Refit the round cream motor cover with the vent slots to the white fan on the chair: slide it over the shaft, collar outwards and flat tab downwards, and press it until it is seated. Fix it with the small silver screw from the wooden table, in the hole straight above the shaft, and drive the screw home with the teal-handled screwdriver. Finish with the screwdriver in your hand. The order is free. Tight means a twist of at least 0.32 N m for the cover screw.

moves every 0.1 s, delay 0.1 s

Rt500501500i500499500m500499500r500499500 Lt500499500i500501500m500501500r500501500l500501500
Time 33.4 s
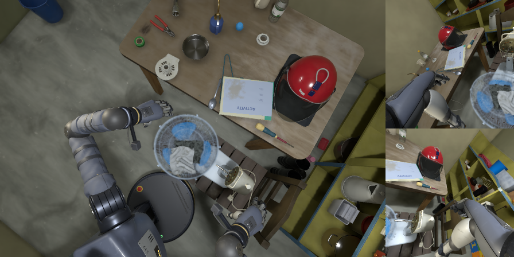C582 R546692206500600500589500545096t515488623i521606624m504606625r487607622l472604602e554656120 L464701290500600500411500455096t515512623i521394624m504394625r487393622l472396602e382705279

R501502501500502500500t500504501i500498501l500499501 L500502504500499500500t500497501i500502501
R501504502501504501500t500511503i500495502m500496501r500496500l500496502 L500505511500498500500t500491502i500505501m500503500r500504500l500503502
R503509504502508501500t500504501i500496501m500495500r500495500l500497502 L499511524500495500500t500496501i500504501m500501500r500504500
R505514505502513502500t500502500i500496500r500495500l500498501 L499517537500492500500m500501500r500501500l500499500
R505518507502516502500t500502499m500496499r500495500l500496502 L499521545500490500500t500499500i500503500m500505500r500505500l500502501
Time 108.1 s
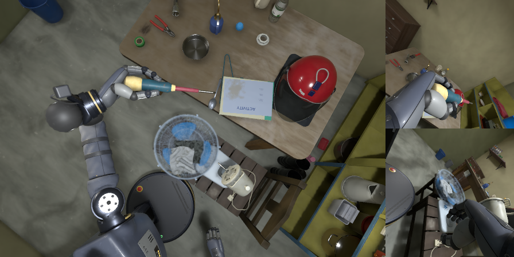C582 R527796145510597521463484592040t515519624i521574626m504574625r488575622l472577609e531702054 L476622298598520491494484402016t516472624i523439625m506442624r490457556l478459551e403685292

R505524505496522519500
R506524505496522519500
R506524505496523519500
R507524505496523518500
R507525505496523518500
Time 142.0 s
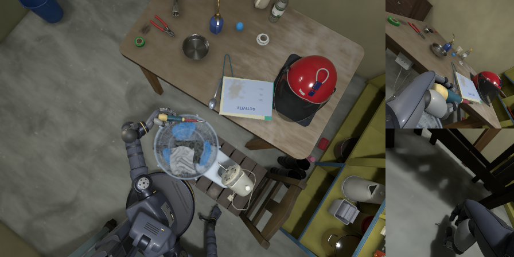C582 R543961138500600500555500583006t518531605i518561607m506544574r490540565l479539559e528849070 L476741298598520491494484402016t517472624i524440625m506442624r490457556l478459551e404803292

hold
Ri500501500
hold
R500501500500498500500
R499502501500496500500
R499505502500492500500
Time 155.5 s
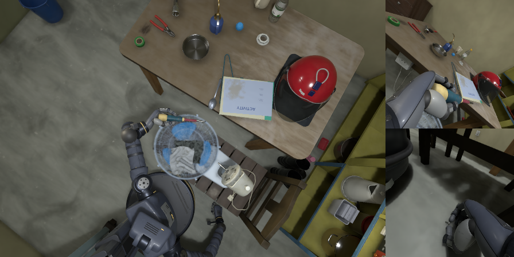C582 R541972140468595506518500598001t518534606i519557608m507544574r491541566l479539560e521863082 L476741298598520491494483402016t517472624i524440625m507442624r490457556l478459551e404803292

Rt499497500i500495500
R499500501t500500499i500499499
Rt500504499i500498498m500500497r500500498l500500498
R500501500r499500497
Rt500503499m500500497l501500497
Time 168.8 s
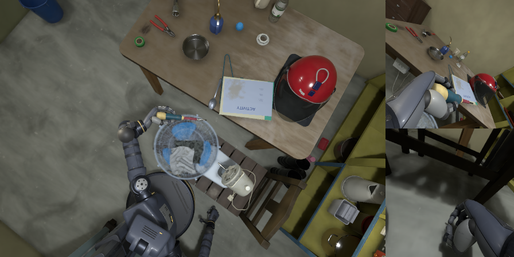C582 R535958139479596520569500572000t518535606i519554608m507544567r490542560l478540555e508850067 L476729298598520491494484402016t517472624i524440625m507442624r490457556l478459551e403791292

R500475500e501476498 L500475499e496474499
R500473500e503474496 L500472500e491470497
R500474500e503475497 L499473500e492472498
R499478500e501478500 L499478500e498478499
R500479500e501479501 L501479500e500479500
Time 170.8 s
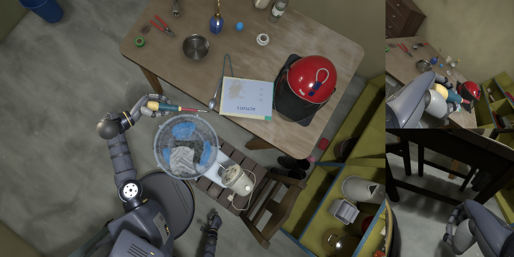C582 R535911139479596520569500572000t518535606i519554608m507544567r490542560l478540555e509803066 L476681298598520491494484402016t517472624i524440625m507442624r490457556l478459551e401743291

R500477500e500477499 L500476500e498476499
R500478500e500478500 L500477499e499478500
R500478500e500478500 L500478499e500478500
R500478500e501478500 L500478500e499478500
R500479500e501479500 L500479500e501479500
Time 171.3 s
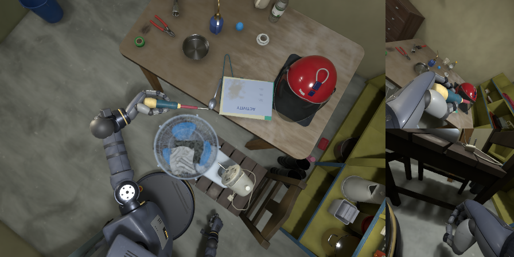C582 R535898139479596520569500572000t518535606i519554608m507544567r490542560l478540555e509789066 L476668298598520491494484402016t517472624i524440625m507442624r490457556l478459551e401729291

R500479500e501479500 L500479500e500479500
R500480500e500480501 L500480500e501481500
R500479500e500479500 L499478500e499478500
R500479500e500479500 L500478500e499478500
R500479500e500479500 L500479500e500480500
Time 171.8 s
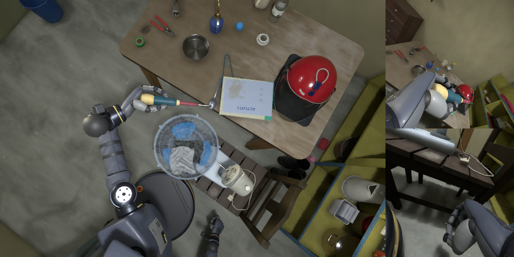C582 R535888139479596520569500572000t518535606i519554608m507544567r490542560l478540555e509780066 L476659298598520491494484402016t517472624i524440625m507442624r490457556l478459551e401720291

R500479500e500479500 L500479499e501480500
R500479500e500479500 L500479500e501479500
R500479500e500479500 L500479500e499479500
R500479499e500479500 L500479500e500479500
R500479500e500479500 L500479499e501479500
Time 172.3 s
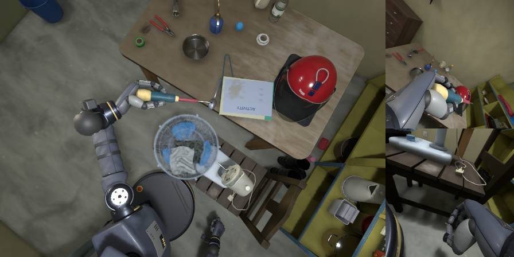C582 R535876139479596520569500572000t518535606i519554608m507544567r490542560l478540555e509767066 L476646298598520491494484402016t517472624i524440625m507442624r490457556l478459551e401706291

R500480500e500479500 L500479499e501480500
R500481500e500481502 L500481500e502482501
R500484500e499482504 L500484500e508486502
R500487500e498486504 L500487500e509490502
R500491501e495492501 L500491500e504492501
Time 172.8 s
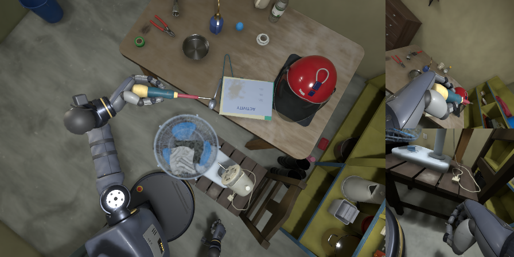C582 R535866139479596520569500572000t518535606i519554608m507544567r490542560l478540555e509757068 L476636298598520491494484402016t517472624i524440625m507442624r490457556l478459551e404698292

R500494500e496496499 L500494500e500494500
Re498498499
hold
hold
R500499500 L500499500
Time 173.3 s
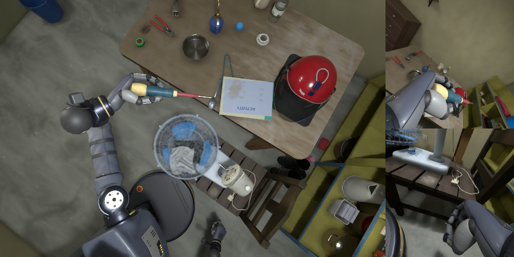C582 R535864139479596520569500572000t518535606i519554608m507544567r490542560l478540555e508756068 L476635298598520491494484402016t517472624i524440625m507442624r490457556l478459551e404697292

R500494499e502494500 L499494500e499494500
R500486499e501485500 L499486500e500486500
R500479500e501479500 L499478500e500479500
R500477500e501477499 L500476499e498475499
R500479500e500479500 L500478499e499478500
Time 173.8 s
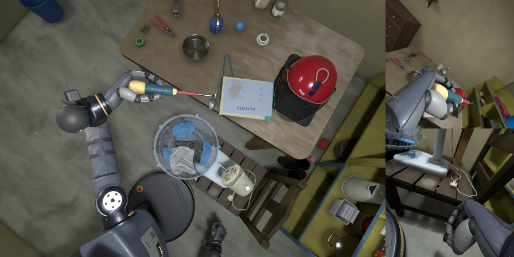C582 R535859139479596520569500572000t518535606i519554608m507544567r490542560l478540555e508751067 L476629298598520491494484402016t517472624i524440625m507442624r490457556l478459551e404692292

R500485500e499484501 L500485500e502486501
Re499493501 Le503495501
R500499500
hold
hold
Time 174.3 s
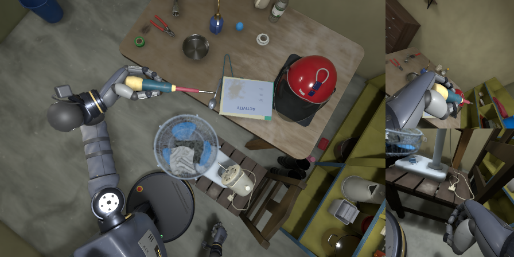C582 R535853139479596520569500572000t518535606i519554608m507544567r490542560l478540555e508745068 L476623298598520491494483402016t517472624i524440625m507442624r490457556l478459551e404686292

hold
R500495506501498500500
R499489515504496499500 L500499500
R498480528507493498500
R496473538510490497500
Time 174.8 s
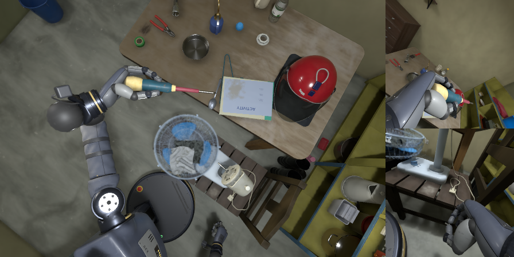C582 R535851142479595522567498574000t518535606i519554608m507544567r490542560l478540555e509744068 L476623298598520491494484402016t517472624i524440625m507442624r490457556l478459551e404685292

R496469543511488496500
R494467543511488496500 L501500500
R492465542512488497500 L506505499500502501500
R491464540512487497500 L511510499500503503500
R489463538511486496500 L519516499499505504500
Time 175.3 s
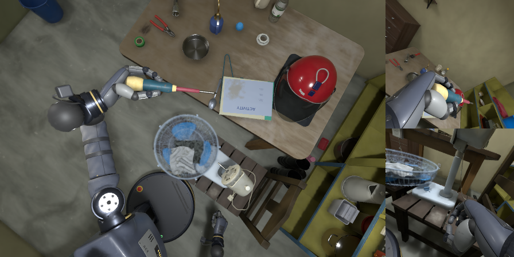C582 R532834164479591536550479584000t518535606i519554608m507544567r490542560l478540555e515743070 L477624298597520490493484402016t517472624i524440625m507442624r490457556l478459551e405686292

R488461537511486495500 L524520498499506505500
R486461534511486496500 L525523497499507506500
R485461532511485496500 L524524497498507506500
R484462528510484495500 L523525497498507505500
R484463525509484494500 L523525497498506505500
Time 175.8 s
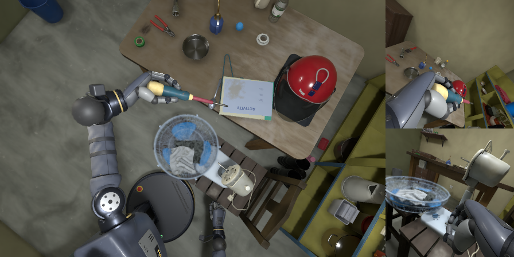C582 R526814183475584547525458587000t518535606i519554608m507544567r490542560l478540555e523739075 L489635296593529479484480403016t517472624i524440625m507442624r490457556l478459551e410691293

R483465522509485494500 L522525496497506505500
R483466520508485494500 L520526496497507505500
R483468516507484494500 L519527495497507504500
R484469514507484493500 L518528495497506504500
R484472511506484492500 L518529495496506504500
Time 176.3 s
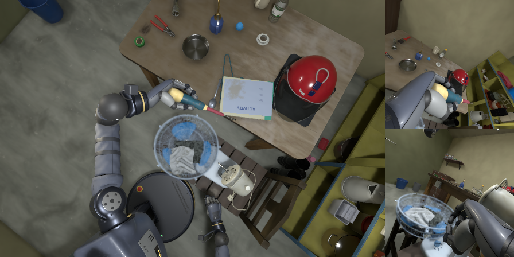C582 R516794195470580552491443582000t518535606i519554608m507544567r490542560l478540555e535732082 L501651293587535465474473407016t517472624i524440625m507442624r490457556l478459551e416700293

R485475509505484491500 L516529494496506504500
R487478507504484491500e516486513 L515530494495505504500
R488480505504484491500e515486513 L514530494495505504500
R491483503503485490500 L513530493495505504500
R494486502502486489500 L512531493495505503500
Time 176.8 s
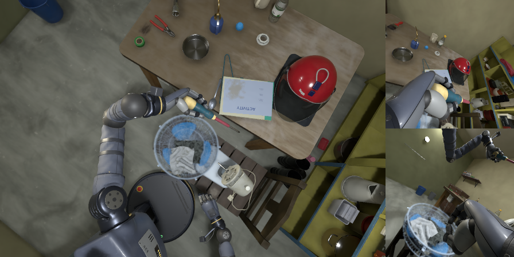C582 R509782199469581550462441571000t518535606i519554608m507544567r490542560l478540555e542726088 L508665290581538455467464412016t517472624i524440625m507442624r490457556l478459551e418707291

R497489501501486488500 L511532492494505503500
R499492500501486487500 L510532493494505503500
R502493499500486487500 L508532492494504503500
R504494499500487487500 L507532492494504503500
R506495501500487486500 L506532492494504503500
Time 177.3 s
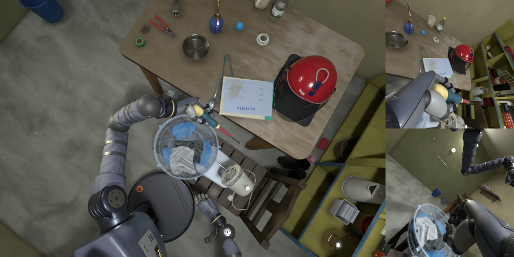C582 R508777199476586544431453554000t518535606i519554608m507544567r490542560l478540555e552713097 L514684285573536443462452421016t517472624i524440625m507442624r490457556l478459551e419719286

R506494502499487486500 L505533492493503503500
R506493504499487487500 L504534491493502503500
R505492505499487487500 L503534491493502503500e498521486
R505491506499487487500 L501533491493502503500
R505489507499487486500 L500533491493502503500
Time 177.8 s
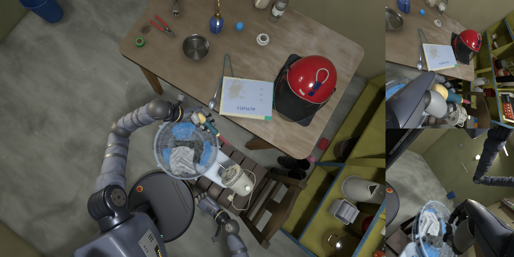C582 R512774201489591539410474536000t518535606i519554608m507544567r490542560l478540555e557700108 L516702281569532435461441430016t517472624i524440625m507442624r490457556l478459551e417730279

R504489508498487486500 L499533491493501503500
R504488509498487486500 L497533491492500503500
R505488508498487486500 L496533491492500503500
R505488508498488486500 L495533490493500503500
R505488508498488486500 L494533490493499503500
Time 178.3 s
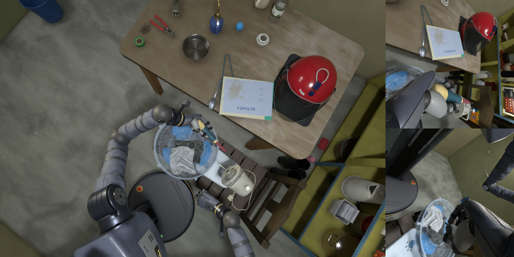C582 R514768205502593536401496515000t518535606i519554608m507544567r490542560l478540555e558688119 L515718276566527430463430438016t517472624i524440625m507442624r490457556l478459551e413738273

R506487509498488486500 L493532491493499503500
R506486509498489485500 L492530491493499503500
R506486509498490485500 L491529492493498503500
R506486509498490485500 L491527492494498503500
R507486509497490485500 L491525493495498503500
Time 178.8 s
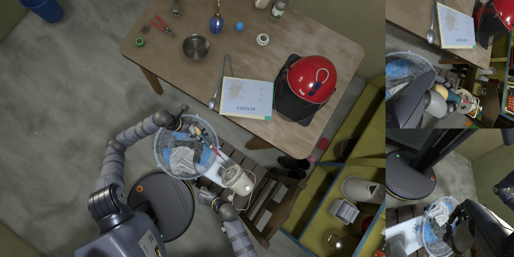C582 R518762209520592535403523494000t518535606i519554608m507544567r490542560l478540555e556674132 L512735271567521428468421448016t517472624i524440625m507442624r490457556l478459551e407745263

R507485510497490484500 L490524493495497503500
R507484510497490484500e488480520 L490523493495497503500
R507484509497491484500e490486516 L492520494496498502500
R507484510498492483500e488485517 L494515496497499502500
R507484511498492483500e484479520 L496509498498499501500
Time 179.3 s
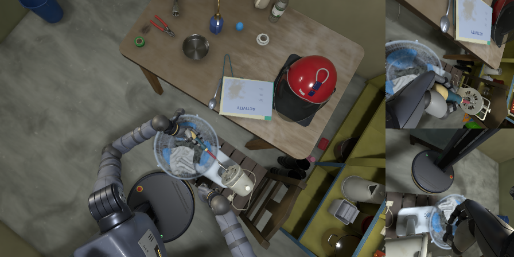C582 R523753214539585535416548476000t518535606i519554608m507544567r490542560l478540555e550662143 L507747268569517430474415454016t517472624i524440625m507442624r490457556l478459551e401749255

R506484511497492483500e482479521 L498503499
R505484512497493483500e484485519
R506487514498493483500e487495518
R512496520499494485500t499502500i500497499l501500500e492510518
R518508525500495487500e498527518
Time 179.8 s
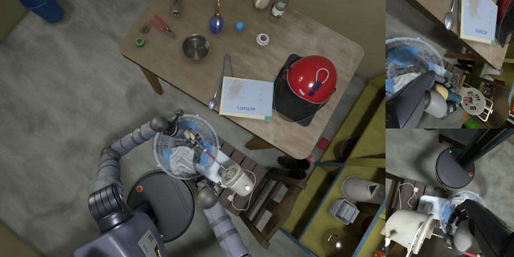C582 R527745221559571539439570463000t518535606i519554608m507544567r490542560l478540555e542654153 L506749267569516430475414455016t517472624i524440625m507442624r490457556l478459551e399749254

R525520527e506544512
R528528524e509554507
R525528516500501501500t500503499e508549501
R518523509t501504498i501497498e505539499
R512516505500500501500e504528498
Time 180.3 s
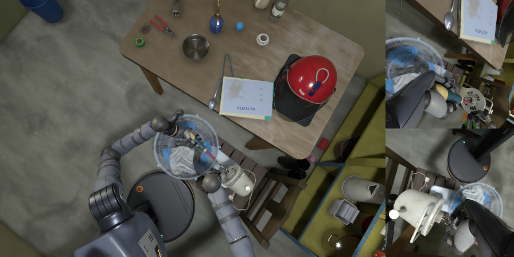C582 R540754233564565540449576460000t517535607i519553608m507544567r490542560l479540555e544676159 L506749268569517430475414455016t517472624i524440625m507442624r490457556l478459551e399749254

R508512504500500502500t500503499e502523497
R504507502e502516496
Re501507498
R500500500
hold
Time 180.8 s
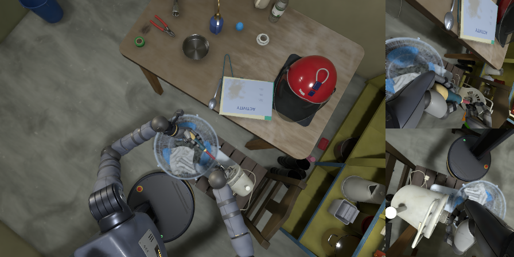C582 R543760235563567540447575460000t517535607i519553608m507544568r490542560l479540555e545686158 L506749267569517430475414455016t517472624i524440625m507442624r490457556l478459551e399749254

R500500499501500500500
R502500496503497501500
R504500493504494502500
R505500492504494503500
R504501493504495503500
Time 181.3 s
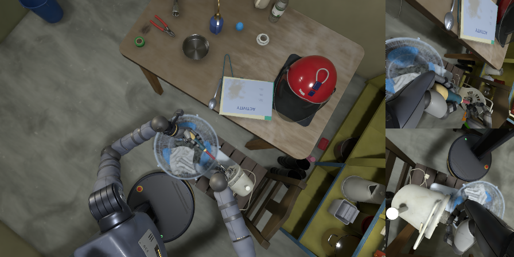C582 R544760234560566545448575460000t517535607i519553608m507544568r490542560l479540555e547686154 L506749268569517430475414455016t517472624i524440625m507442624r490457556l478459551e399749254

R504501495503496502500
R503501497
R502500498
hold
R500500499
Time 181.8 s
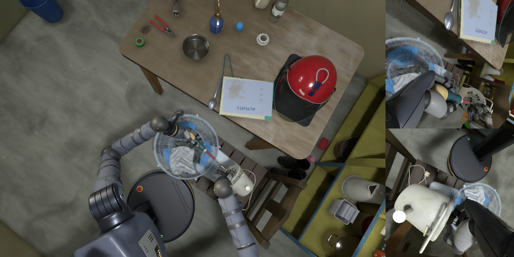C582 R546760232556566551448575460000t517535607i519553608m507544568r490542560l479540555e550687149 L506749267569517430475414455016t517472624i524440625m507442624r490457556l478459551e399749254

hold
Rt501503498i500498499
hold
hold
R501500500
R502500500
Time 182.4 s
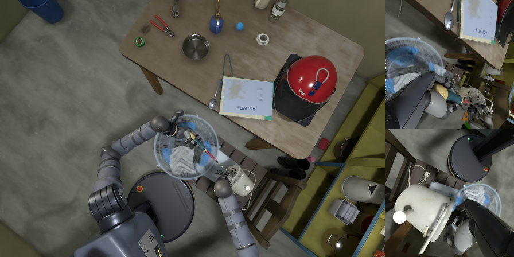C582 R546761232556566551448575460000t518536606i519554608m507544568r490542560l479540555e550687148 L506749267569517430475414455016t517472624i524440625m507442624r490457556l478459551e399749254

R502500499
hold
hold
hold
R500499499499500499500
R500499499498500498500
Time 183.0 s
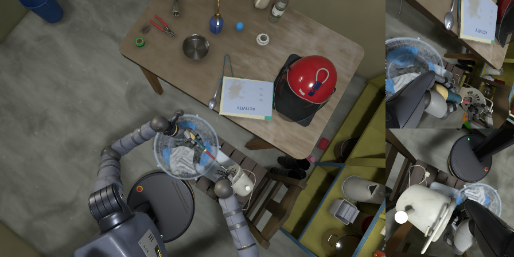C582 R547760231556566550448575460000t518536606i519554608m507544568r490542560l479540555e551687148 L506749267569517430475414455016t517472624i524440625m507442624r490457556l478459551e399749254

R500499500498501497500
R500500500498501498500
hold
hold
hold
hold
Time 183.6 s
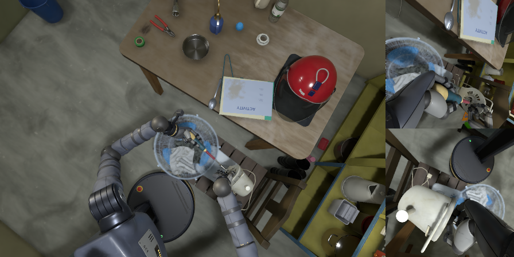C582 R547760231558565548450576458000t518536606i519554608m507544568r490542560l479540555e550686150 L506749267569517430475414455016t517472624i524440625m507442624r490457556l478459551e399749254

R501500500500500499500
R501500499
R501500499500500500500
hold
hold
hold
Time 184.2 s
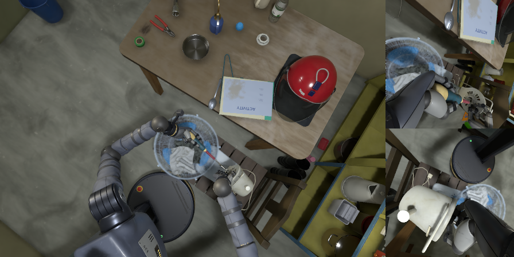C582 R547760231559565548450576458000t518536606i519554608m507544568r490542560l479540555e550686150 L506749267569517430475414455016t517472624i524440625m507442624r490457556l478459551e399749254

hold
R501500499
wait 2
R500500499
hold
R500500500
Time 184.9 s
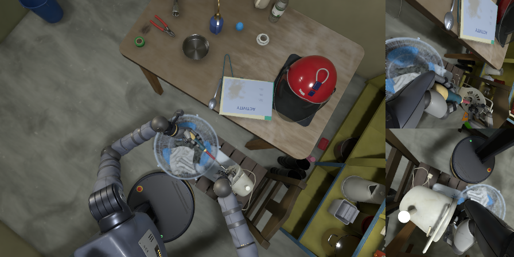C582 R547761231559565548450576458000t518536606i519554608m507544568r490542560l479540555e550686150 L506749267569517430475414455016t517472624i524440625m507442624r490457556l478459551e399749254

hold
hold
R500500500
hold
R501500499
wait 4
R500500500
hold
R499500501
hold
hold
hold
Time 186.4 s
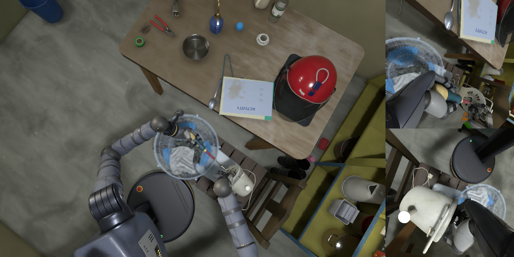C582 R547761231559565548450576458000t519536606i519554608m507544568r490542560l479540555e550686150 L506749267569517430475414455016t517472624i524440625m507442624r490457556l478459551e399749254

hold
Rt500502500
Rt500501500i500499500
Rt500499500i500501500
Rt500498500i500503500
Rt500497501
Rt500498500i500504500m500500501r500500501
Rt499501500i499503500m500500503r500499503l500500502
Rm500499505r500498503l500499504
Rr500498503
